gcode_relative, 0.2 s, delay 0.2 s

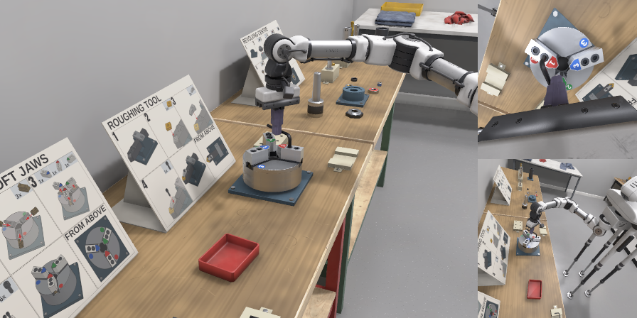R 811 2 162, 0 0 -100, 63 78 0, 0. Base. Camera 378 1203 688, 37 -82 -43, -91 -41 -1

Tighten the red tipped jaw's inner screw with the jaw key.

G91 G1 X-18.7 Y3.4 Z7.8 A0.0 B0.0 C0.0 S26.0
